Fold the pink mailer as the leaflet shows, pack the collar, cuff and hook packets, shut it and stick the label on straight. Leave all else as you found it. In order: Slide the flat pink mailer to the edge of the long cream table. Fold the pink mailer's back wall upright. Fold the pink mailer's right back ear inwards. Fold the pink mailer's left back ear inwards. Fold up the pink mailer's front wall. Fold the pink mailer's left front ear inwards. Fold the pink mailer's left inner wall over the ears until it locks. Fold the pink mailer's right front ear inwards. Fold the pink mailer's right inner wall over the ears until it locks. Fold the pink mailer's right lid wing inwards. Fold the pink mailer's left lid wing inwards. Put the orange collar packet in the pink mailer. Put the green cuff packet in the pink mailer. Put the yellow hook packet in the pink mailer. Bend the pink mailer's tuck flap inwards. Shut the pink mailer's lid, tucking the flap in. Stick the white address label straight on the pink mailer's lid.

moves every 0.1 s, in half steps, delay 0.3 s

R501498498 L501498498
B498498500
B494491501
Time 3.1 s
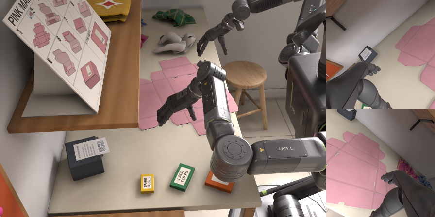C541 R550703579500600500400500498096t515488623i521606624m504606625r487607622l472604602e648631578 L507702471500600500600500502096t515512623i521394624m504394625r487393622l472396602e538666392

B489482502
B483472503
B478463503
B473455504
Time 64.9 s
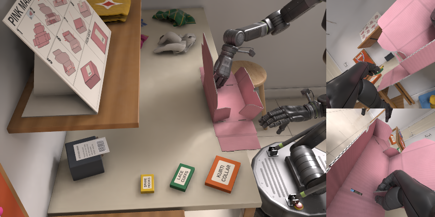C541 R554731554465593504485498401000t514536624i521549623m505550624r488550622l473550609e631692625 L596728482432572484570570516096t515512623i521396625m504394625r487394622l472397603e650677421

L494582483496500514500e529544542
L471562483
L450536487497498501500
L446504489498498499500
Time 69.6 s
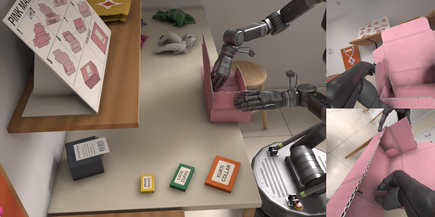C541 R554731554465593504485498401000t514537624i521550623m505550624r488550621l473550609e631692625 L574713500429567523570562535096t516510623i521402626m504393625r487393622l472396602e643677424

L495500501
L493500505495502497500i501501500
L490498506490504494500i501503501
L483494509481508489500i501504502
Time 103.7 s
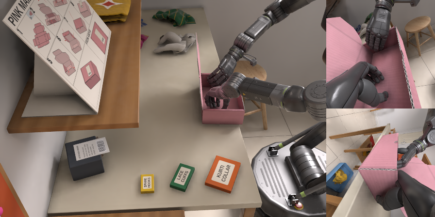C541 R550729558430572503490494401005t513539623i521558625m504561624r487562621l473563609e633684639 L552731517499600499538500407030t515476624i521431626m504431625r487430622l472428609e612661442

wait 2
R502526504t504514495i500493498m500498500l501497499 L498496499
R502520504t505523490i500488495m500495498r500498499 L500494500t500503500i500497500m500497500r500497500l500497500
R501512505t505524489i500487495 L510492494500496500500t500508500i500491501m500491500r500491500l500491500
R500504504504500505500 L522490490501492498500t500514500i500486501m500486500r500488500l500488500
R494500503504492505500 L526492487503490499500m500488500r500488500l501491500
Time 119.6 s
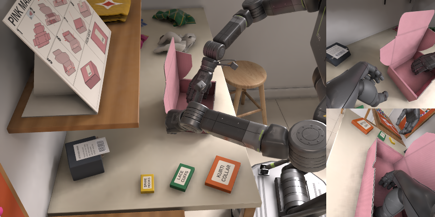C541 R534731527496600502447500415059t515509624i521582625m504584625r488585622l473587609e597663604 L514700462537580547589484457029t515476624i521431625m504431625r487430622l473428609e581647385

Ri500506501
R505528507501500498500t501502501
Ri500507501
Rt501503501
R505528507i499508500
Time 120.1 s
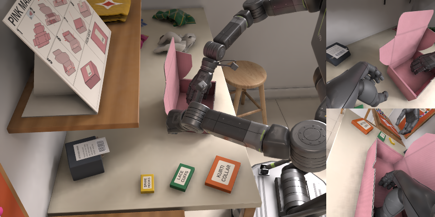C541 R534731527495600502447499415060t514508624i521581625m504584625r488585622l473587609e597664603 L514700462537580547589484456029t515476624i521431625m504431625r487430622l473428609e581647386

Ri499509500
L494500503
Ri500510500
hold
Rt501503500i500510500 L496500502
hold
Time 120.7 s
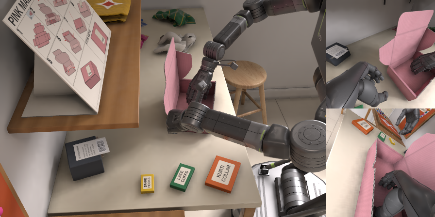C541 R534731527495600502447499415059t515509625i521581625m504584625r488585622l473587609e597663603 L514700462537580547589484456029t515476624i521431625m504431625r487430622l473428609e581647386

Ri500509500
L491502504
L472506512
L447510520
Ri500507500 L420516530
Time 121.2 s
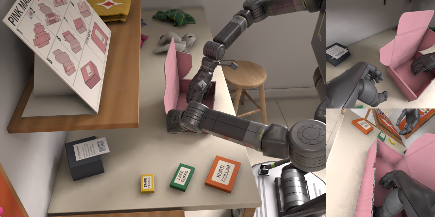C541 R534731527495600502447499415060t515509624i521585625m504584625r488585622l473587609e597663603 L514700463537580547589485456029t515476624i521431625m504431625r487430622l473428609e581647386

L417518539
L442514552
L478508554499498502500
L512504547496492502500e495490501
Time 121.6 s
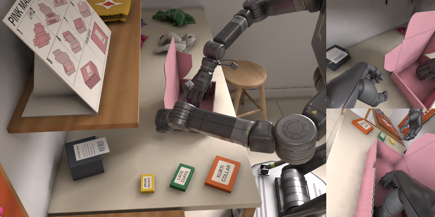C541 R534731527495600502447499415060t515509624i521585625m504584625r488585622l473587609e597663603 L503702467537580547589484456029t515476624i521431625m504431625r487430622l473428609e575649394

L533500531494486503500
Ri499506500 L549498515493480505500
L555500504492474507500
Rt500503500 L555500509492470509500
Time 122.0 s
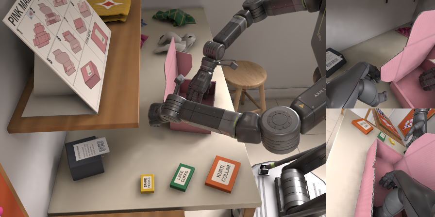C541 R534731527495600502447499415060t516509624i521585626m504584625r488585622l473587609e597663603 L500704476535581547590484459029t515476624i521431625m504431625r487430622l473428609e569651403

Rt500503500 L549502519493468512500
L541502529493470519500
L534500534493472524500i500504499
L527500537493474528500i500504499
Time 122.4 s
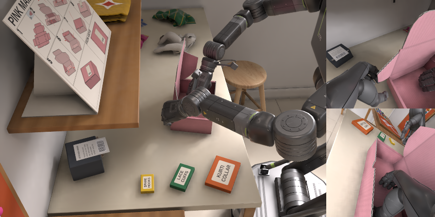C541 R534731527495600502447499415061t515509624i521585626m504584625r488585622l473587609e597663603 L509704478522585548597488477031t515476624i521428626m504431625r487430622l473428609e574645393

L521500540494478531500i501505499
L511498541491480534500e493544528
Rt500504501 L505498540489482535500
L498500538487484534500
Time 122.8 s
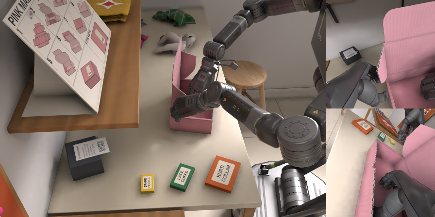C541 R534731527495600502447499415061t515509624i521585626m504584625r488585622l473587609e597663603 L515704483498589545600505496030t515476624i520429625m504431625r487430622l473428609e577648391

L494504538487486534500
Ri500506499 L489504538484486535500
L486506536483486534500i501500501
Ri500505499 L483508534481488533500
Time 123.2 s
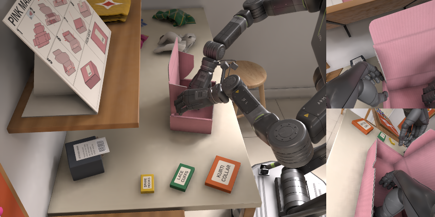C541 R534731527495600502447499415060t515509625i521585626m504584625r488585622l473587609e597664603 L516704490472589537596528507029t515476624i521433625m504431625r487430622l473428609e575657397

Ri500499500m500499500 L480512535481488533500i500498501e483532564
Rt500507500i500495501m500498500 L476514533480488535500i500497501e485528565
Rt501511499i500492501 L474516529480490535500
Rm500497500 L472516523483492529500i500496501
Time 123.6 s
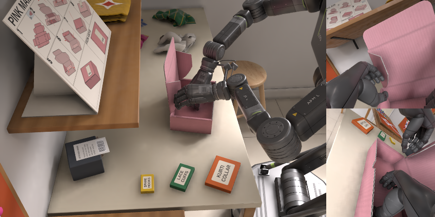C541 R534731527496600503447501415063t515509625i521589625m504584625r488585622l473587609e597663603 L513704496449582524586550510028t515476624i521434625m504431625r487430622l473428609e572665408

L484512516487496522500
Rt500510500m500499500 L509500505490504508500i501496500
Rt500508500i500493500m500501500 L539488493493514496500i501496500
Rt500506500m500502500 L567476484493524484500e505468436
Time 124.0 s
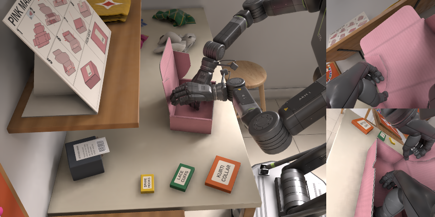C541 R534731527495600503447500415061t515509624i521589625m504582625r488585622l473587609e597664603 L508706501430571511572569508029t515476624i521433626m504431625r487430622l473428609e570671420

Rt500505500i500494500 L578472481492528482500e506462430
Rt500504500i500495500 L569474485493526484500e507464441
Rt500504500m500501500 L547484491495518488500
L523492497i499501500
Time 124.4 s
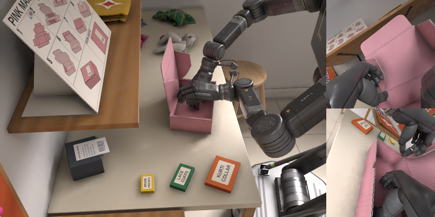C541 R534731527495600502447500415062t515508624i521588625m504582625r488585622l473587609e597664603 L517703499434574515574567496030t515476624i522430626m504431625r487430622l473428609e571669416

Rt500503500 Li499502500
Ri500496500m500501500
Rt500503501
hold
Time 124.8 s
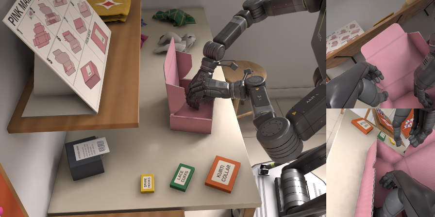C541 R534732527495600502447499415063t515508624i521588625m504583625r488585622l473587609e597664603 L526701498441578519577562486030t515476624i521429626m504431625r487430622l473428609e572664407

hold
hold
R505518507t500506500i500496501 L501498487497500494500
R504508505i500495501 L503498467496500486500t500502500i500498500m500497500r500497500l500498500
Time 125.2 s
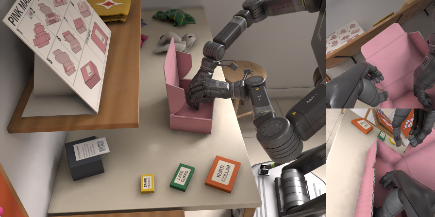C541 R534732527496600503447500415063t515507624i521588625m504583625r488585622l473587609e597664603 L526701498441578519578562487030t515476624i521431626m504431625r487430622l473428609e572664407

R504484500t500504500i500496501m500501500r500501500l500501500 L507494441493500477500t500508500i500492500m500492500r500492500l500492500
R507456495t500499500i500498500m500503500r500502500l500502500 L511496421491500472500t500513500i500487500m500487500r500488500l500487500e521444431
R514420492499500502500t500495500i500501500m500504500r500503500l500502500 L517498408489500468500t500517500i500483500m500484500r500487500l500487500
R523402493499502502500i500503500 L522506406490502469500t500518500i500482500m500482500r500484500l499484497
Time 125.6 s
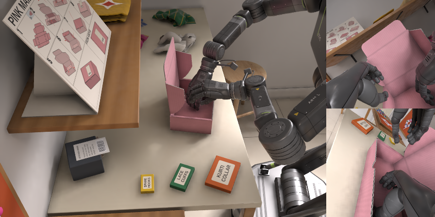C541 R534731527496600503447500415061t515510624i521588625m504584625r488585622l473587609e597664603 L527701493446582518581557486032t515476624i521430626m504429625r487429622l473427609e573663404

R530408501497508501500r500502500l500501500 L527516409489506471500t500519500i500482500m500482500r500483499l499485495
R528424516497514501500t500504500i500497500m500497500r500497500l500496500 L529526410489510475500t500518499i500483499m500482500r500483500l499485494
R527444537495524501500t500510500i500491500m500491500r500491500l500490500 L529532410488512477500t500513498i500488498m500487499r500485500l500490495
R526460550492530502500t500513500i500488500m500488500r500488500l500487500e546482548 L530538409490514478500
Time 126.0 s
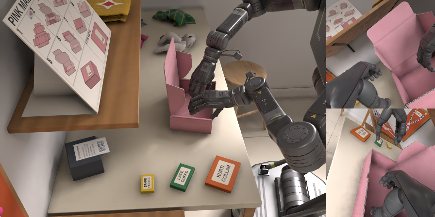C541 R537717526495600502446499416065t515507624i521587625m504587625r488588622l473590609e597659607 L531702475465593512591537482071t515496625i521409626m504410626r487411622l472409608e579652390

R528472558492536502500t500511500i500488500m500488500r500488500l500490500 L531538411490514478500m500497500l500498499
R525474561492536502500t500503500i500498500m500499500r500495500l500497500 L532538410490514478500
R521476563491536504500t501512498i500494499m500498500r500496500l500497500 L532538410490514478500
R515476569491536504500t500501500i500498500m500497500 L529536415491514481500
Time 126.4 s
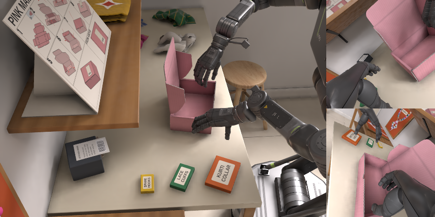C541 R542706533494600499433495426046t515517624i521578626m504578625r488578622l473578609e604654615 L537709457481598507594520471096t515511623i521395624m504394625r487394622l472396602e592644376

R503476578493536508500t500504500i500495500m500497500 L523530432493510484500
R492476588495534509500t501512497i500491498m500494499 L517522452495508488500
R484476595495532509500t500501500i500499500m500499500 L508512475497504494500
R476474600494532510500t500496501i500502501
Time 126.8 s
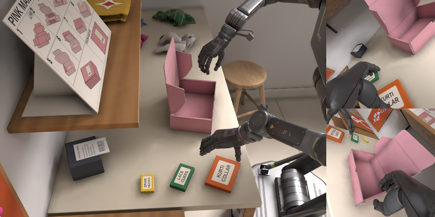C541 R545701546490599495416489446033t515524624i521572625m504573625r488573622l473574609e616653623 L544717439496600502592505461096t515512623i521394624m504393625r487394622l472396602e605637368

R472474604496532511500t499491502i500505501
R474476600497532512500 L501498503
R478480582497526510500
R485486558498518508500
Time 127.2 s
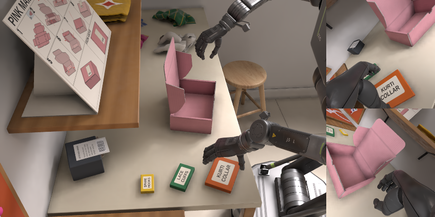C541 R541696565482598494407481467031t515525624i521570626m504571625r488573622l473574609e628649630 L545719434500600500591501459096t515512623i521394624m504393625r487394622l472396602e608635367

R491492527
R497496512501504503500
hold
hold
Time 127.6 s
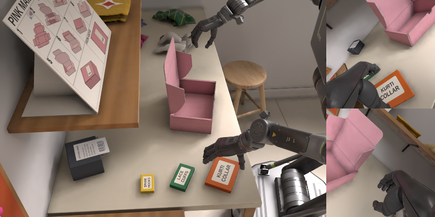C541 R537693580475597495405475483034t515522624i521571625m504572625r488573622l473574609e635645632 L545719435499600500591501459096t515512623i521394624m504393625r487394622l472396602e608635367

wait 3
R501500498 L503498499
hold
hold
L501500498
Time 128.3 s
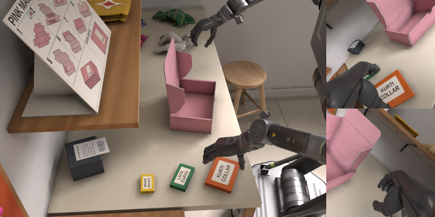C541 R537692580474597496405474484034t515522624i521571625m504572625r488573622l473574609e636645633 L545719435500600500591501459096t515512623i521394624m504393625r487394622l472396602e608635367

hold
hold
hold
hold
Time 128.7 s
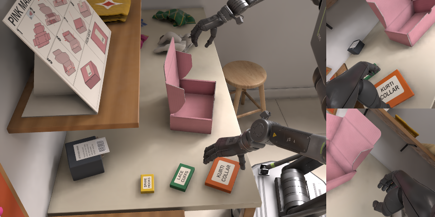C541 R537693580474597496405474484034t515522624i521571625m504572625r488573622l473574609e636645633 L546719434499600500591501459096t515512623i521394624m504393625r487394622l472396602e609635367

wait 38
L500506500
L498518499
L499534497
L499542497e481510509
L499544497
L498538499
